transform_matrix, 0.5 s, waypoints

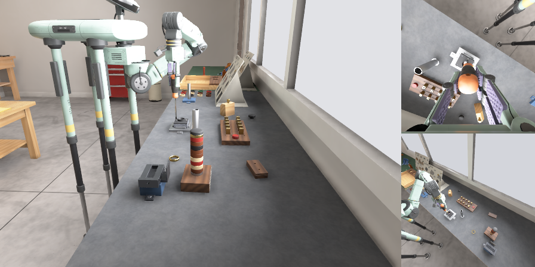R 491 -183 210, 1 0 -100, -66 75 0, 31. Base. Camera 877 -1285 417, -22 91 -36, 97 24 0
matrix: -0.754 -0.657 0.007 0.491 -0.657 0.754 0.000 -0.183 -0.005 -0.005 -1.000 0.210; gripper: 0.031
base: 0.000 0.000 0.000

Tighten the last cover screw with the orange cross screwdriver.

matrix: -1.000 0.019 0.001 0.492 0.019 1.000 -0.003 -0.185 -0.001 -0.003 -1.000 0.207; gripper: 0.022
